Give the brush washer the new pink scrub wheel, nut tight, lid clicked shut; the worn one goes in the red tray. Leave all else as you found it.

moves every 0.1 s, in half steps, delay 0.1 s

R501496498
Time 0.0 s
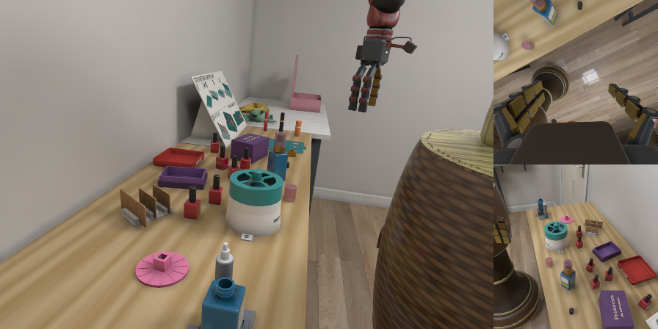C520 R586534469500600499558501581132e594388398

B502495500
B507484500
B514469500
B519456500
B522450500
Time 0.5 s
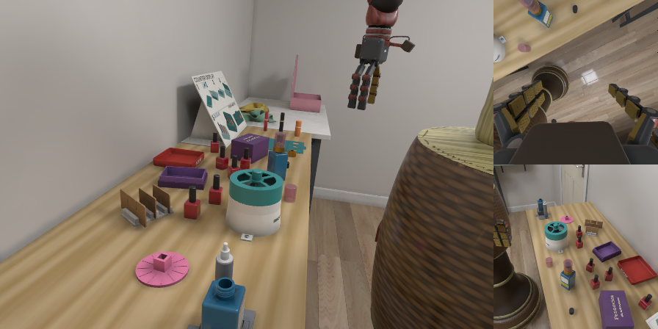C520 R587533476500600500558500581132e595389404

B521452500
B517461500
B510476500
hold
hold
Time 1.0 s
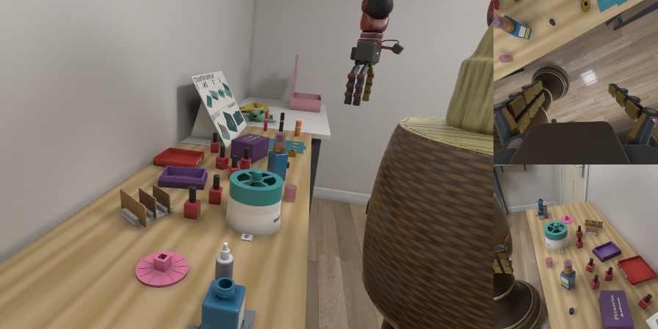C520 R593535499500600498558501581132e600388425

hold
R501500503
hold
hold
hold
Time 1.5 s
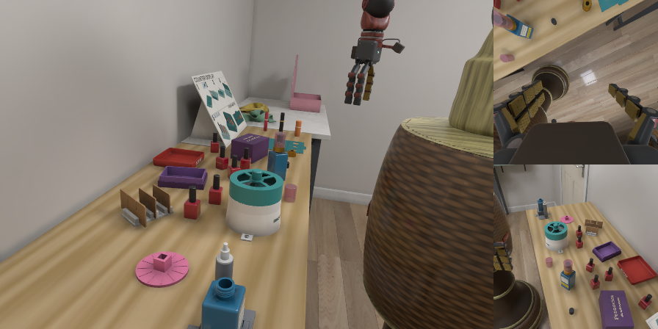C520 R592534497500600499558501581132e600388426

hold
hold
hold
R484498482500498500460
R466500463500496500460
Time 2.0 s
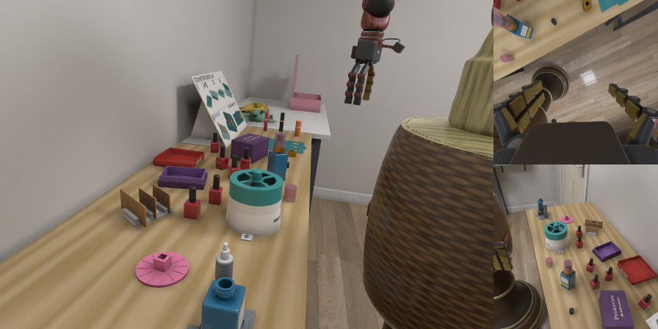C520 R592534497500600499558501581132e600388426

R443500437500496500460
R428500422502496501500
R418500413500494500500
R418502413499494502460
R420504414499494502460
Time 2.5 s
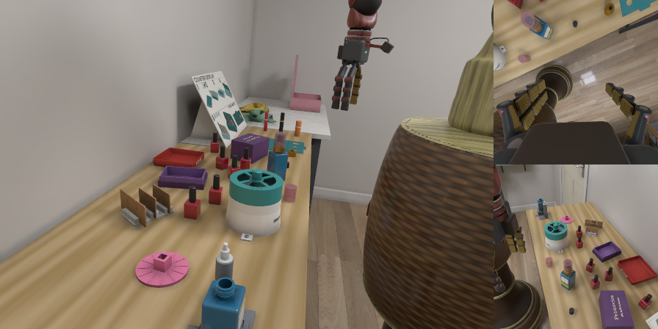C520 R576535480501600500555499584119e594385417

R420504414498494504460
R418504413498494504460
R418502415499494502460
R418504413499494502460
R418506413499494502500
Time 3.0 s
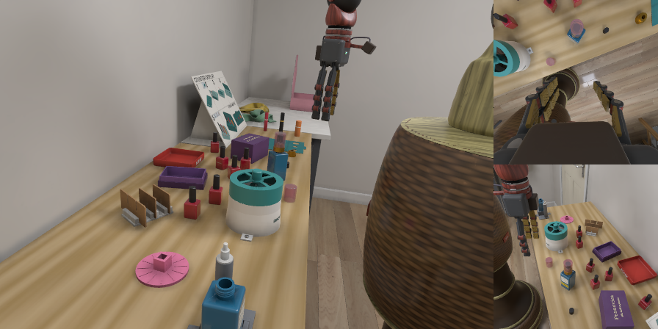C520 R556536459501600500551499586074e586382406

R418506413498494504500
R418506413497492503500
R418508413497494503500
R419510416498494504500
R419510416498494504500
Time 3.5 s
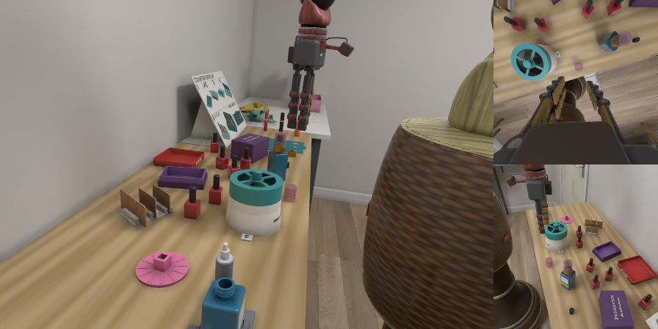C520 R535539437501600500546499589047e578382398

R419510416499494502500
R419514416497494501500
R424514420497494503500
R438514433497496503500
R454510451498496504500
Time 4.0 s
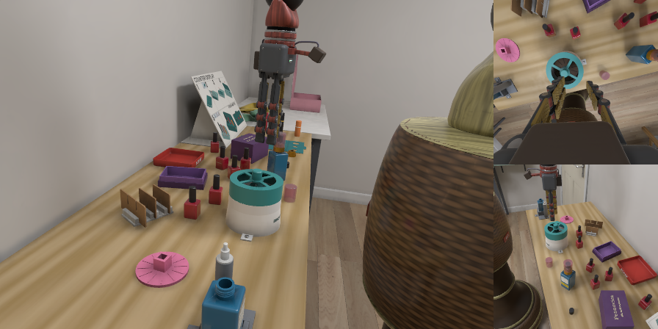C520 R516543417501600501541499591047e567385391

R477506474
R493500490
hold
hold
hold
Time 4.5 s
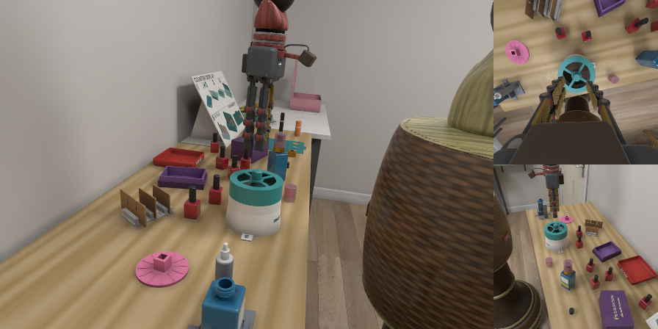C520 R511544412500600501540500592047e563386389

hold
R502496501
R504494502
hold
R504496502
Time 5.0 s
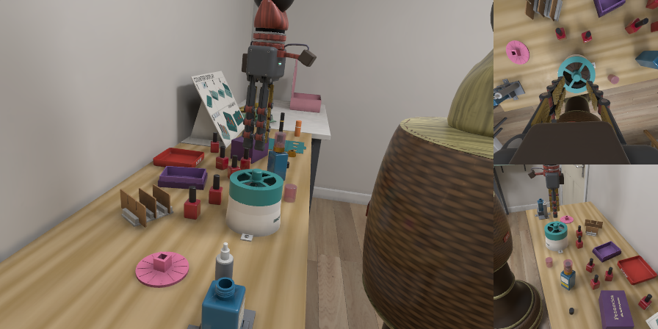C520 R511544412500600500540500592047e563386389

hold
hold
R504522502
R505548502
R507574503
R504578502500500500500
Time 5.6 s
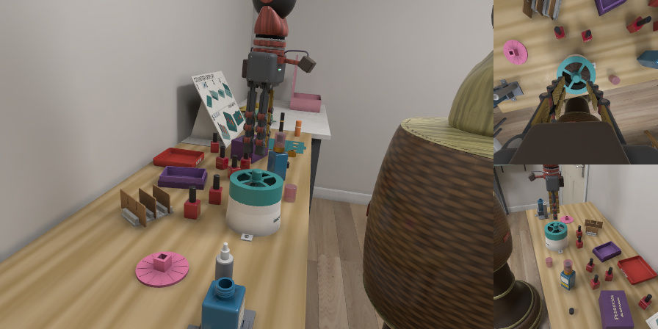C520 R511548412500600500540500592047e560388391

R504566500
R503542499
R504516500
R504502500
hold
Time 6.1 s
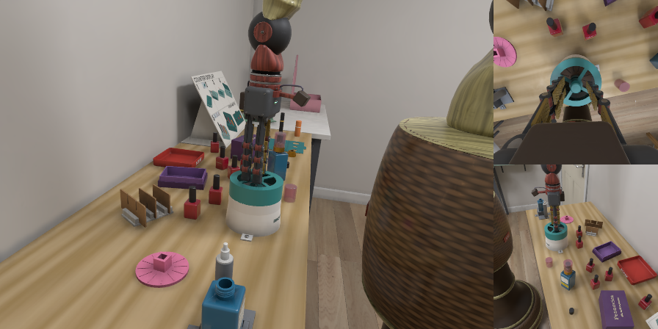C520 R511563412500600500540500592047e550397395

R502498501500500500460
R502498501500500500460
R502498501500500500460
hold
hold
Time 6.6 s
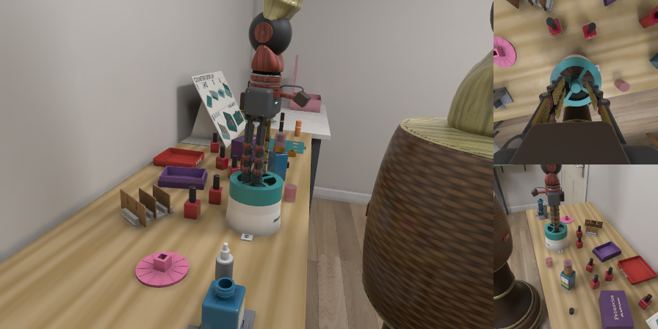C520 R511563413500600500540500592047e550397395

R504496500500500500460
R504496500500500500465
hold
hold
hold
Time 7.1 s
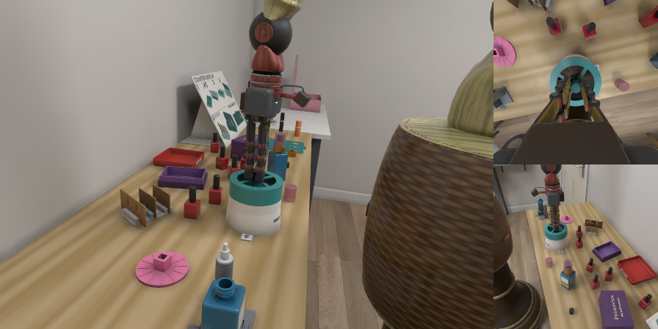C520 R512563413500600500540500592021e550397395

hold
hold
hold
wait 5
R503488499
R503482499
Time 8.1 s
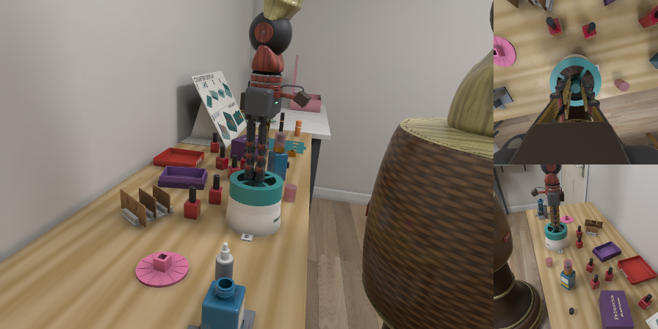C520 R512563413500600500540500592021e550397395

R503474499
R504472500
R504474502
R501472503
R499464502
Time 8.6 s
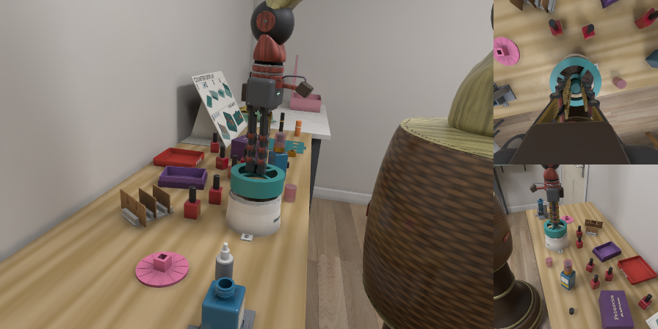C520 R512557412500600500540500592021e554394394

R503462499
R503472499
hold
hold
hold
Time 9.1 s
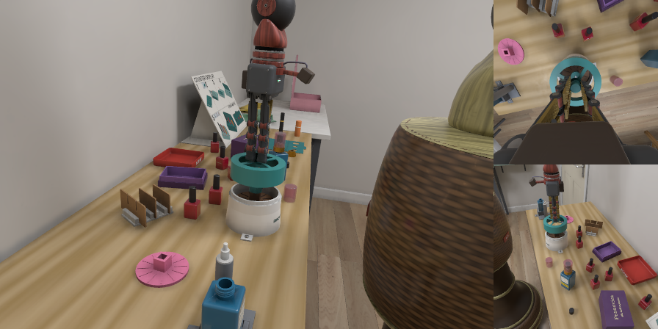C520 R512552412500600500540500592021e558390392

hold
R499496478
R496496450499500502500
R489496416
R487498398
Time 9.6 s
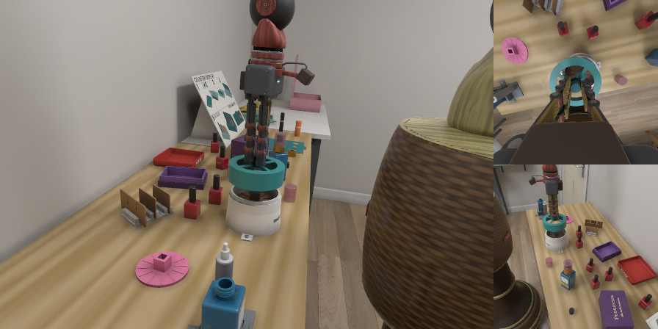C520 R511552406500600501540499592021e557390390

R483500385
R483506385
R484524390
R487546402
R491576428
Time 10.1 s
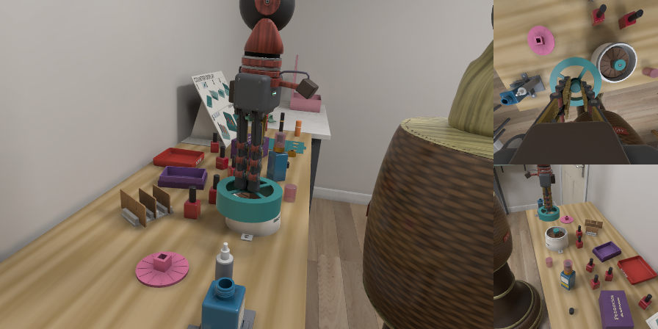C520 R506555379500600502540498592021e553391376

R494594456
R500596480
R502582495
R504558500
R504536502
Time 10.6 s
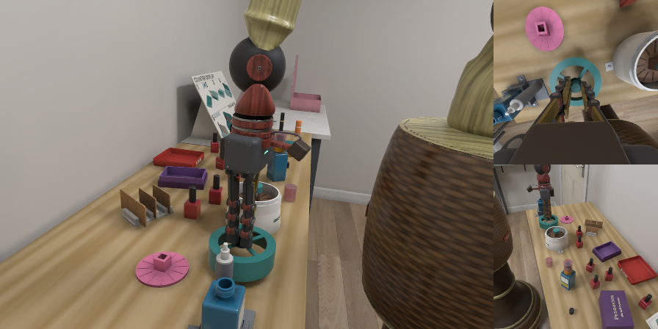C520 R505577370501600500540499592021e537406371

R504514502
R502502501
hold
hold
R502496501498500499525
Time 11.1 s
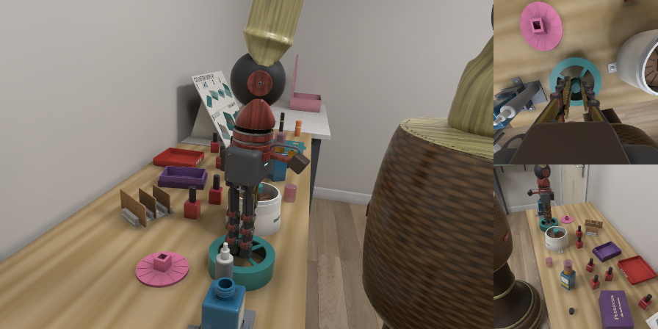C520 R505580370500600500540500592021e534410371

hold
R502494501
hold
hold
hold
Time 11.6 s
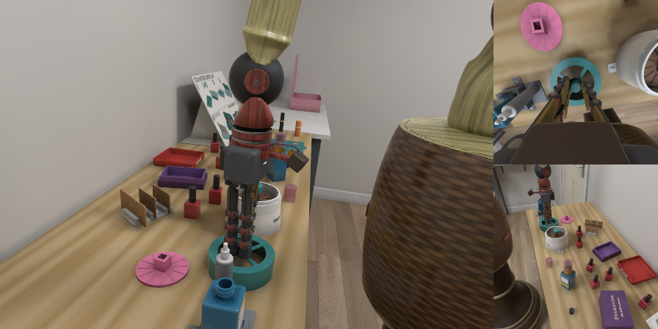C520 R505580370500600500540500592029e534410371

hold
hold
hold
R504484500
R504470500502502501500
R502452501501514503500
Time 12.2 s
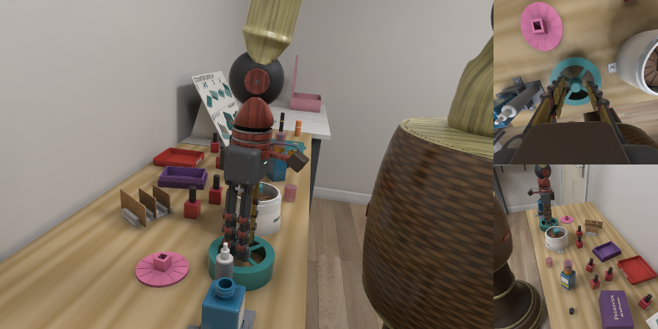C520 R505580370501600500540500592046e534409371

R503440503500530500500
R506432516498556499500
R507432529498580499500
R511446549498598499500
R512460562500606500500
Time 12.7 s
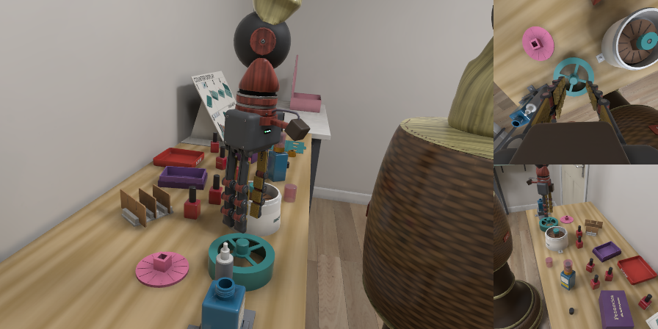C520 R505566373500600500570500572046e544399373

R514476572500612500500
R515488575500618500500
R516496577498622499500
R516498577500622500500
R517498580501620498500
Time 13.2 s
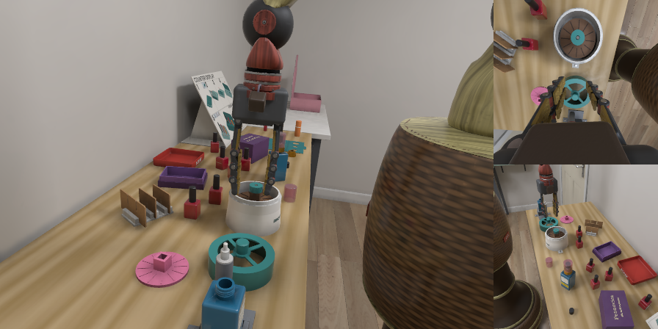C520 R508560390499600499598500481046e550395383

R518498578501616498500
R514500572500612500500
R513504563502606501500
R509510548502596501500
R508512532500580500500
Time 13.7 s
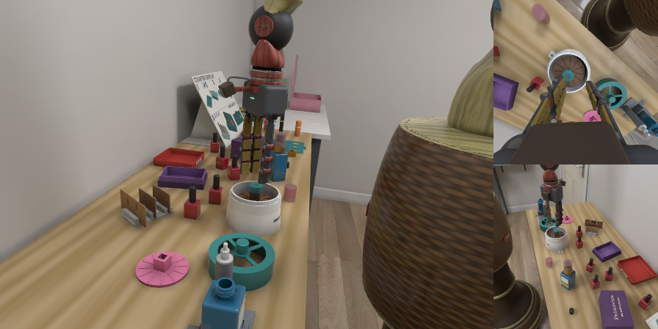C520 R511561408500600499538499407046e551396393

R504510515500550500500
hold
hold
hold
hold
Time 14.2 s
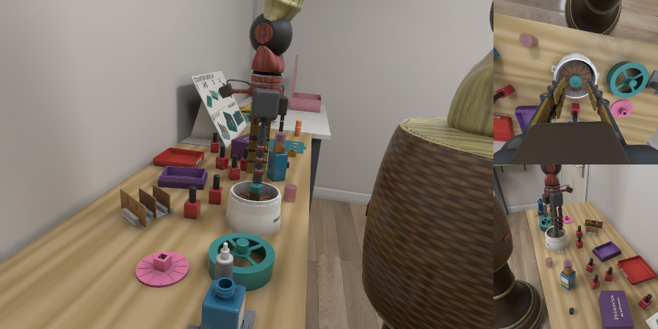C520 R511563412500600499500499400046e550397396

R504512502
R504528502
R504534500
R503526499
R503512499
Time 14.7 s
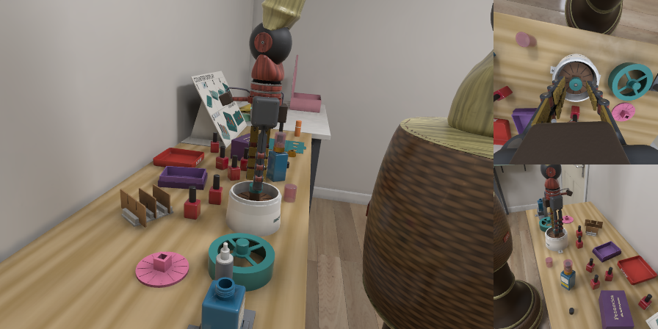C520 R512568413500600500500500400046e547401397

R504502500
hold
R504496502500500500460
R502498501500500500460
R502498501500500500460
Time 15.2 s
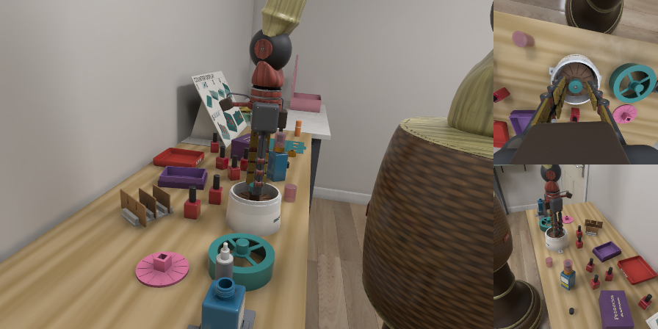C520 R512570412500600500500500400046e546402398

hold
hold
R503496499500500500460
hold
hold
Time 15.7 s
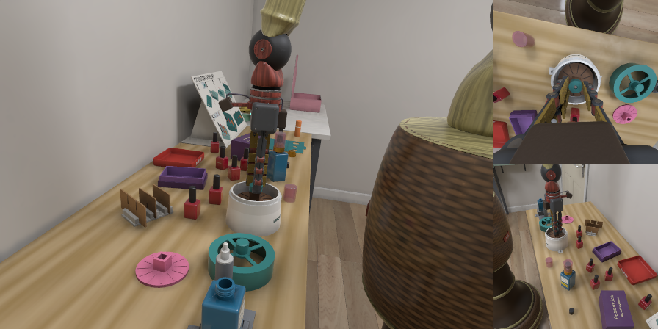C520 R512570412500600500500500400028e546402398

hold
hold
hold
hold
R502496501502454501500
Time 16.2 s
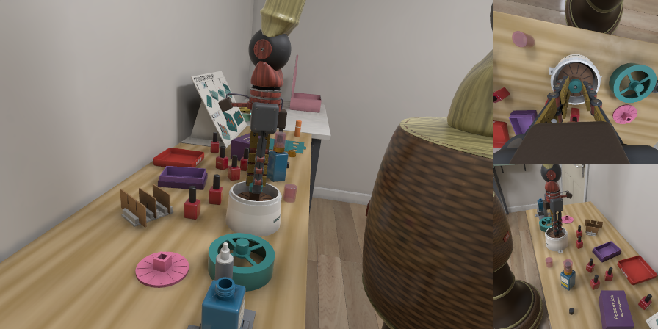C520 R512570412500600500500500400027e546402398

R502496501502408501500
R502496501502380501500
R500496500500378500500
R500494500500378500500
R500494500502378501500
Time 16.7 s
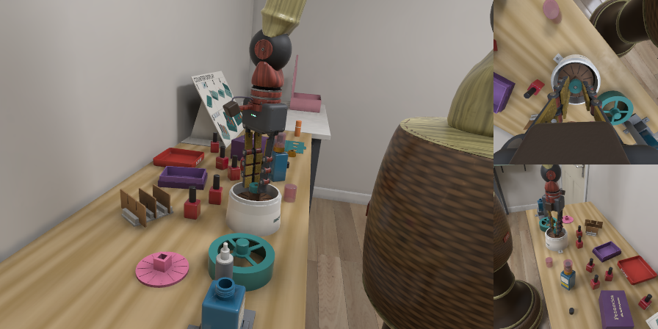C520 R512570413500600500565500424027e546402398

R501494498502380501500
R501494498502380501500
R501494498502380501500
R503494499500378500500
R503494497500378500500
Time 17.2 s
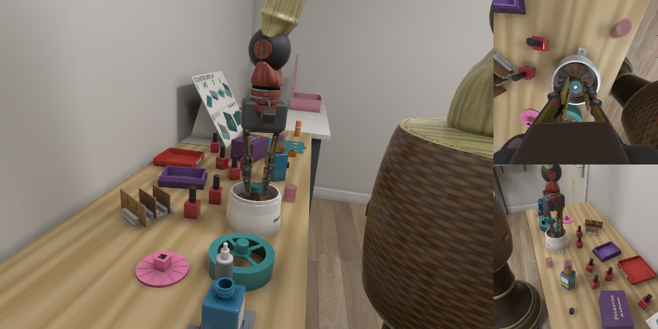C520 R512570413500600500598500518027e546402397

R503494497500380500500
R503494497502380501500
R503494497503380499500
R505492498503380499500
R505492498501380498500
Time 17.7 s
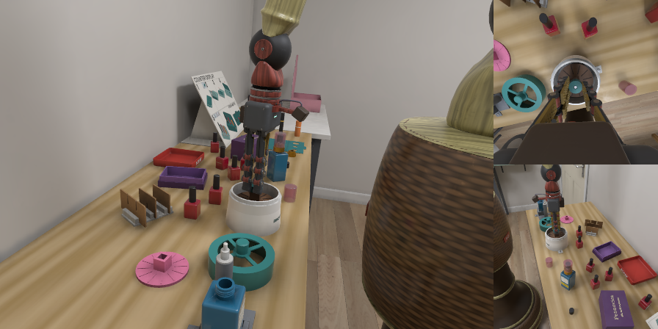C520 R511570413499600500533500594027e547402397

R505492498501378498500
R504492500503378499500
R504492500503380499500
R504492500503380499500
R506492501503380499500
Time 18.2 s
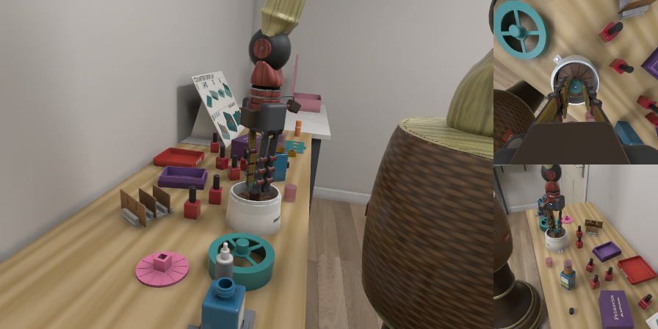C520 R511569412500600499435500576027e547402397

R506492501503380499500
R505492502503380499500
R504492502502386501500
R504492502502424501500
hold
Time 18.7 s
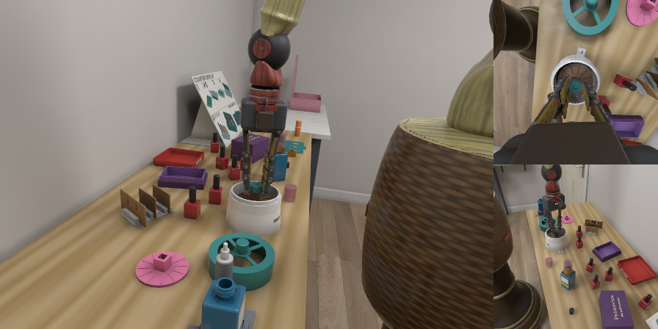C520 R512569412500600499401500484027e546402397

hold
hold
R504492502502500501510
hold
hold
hold
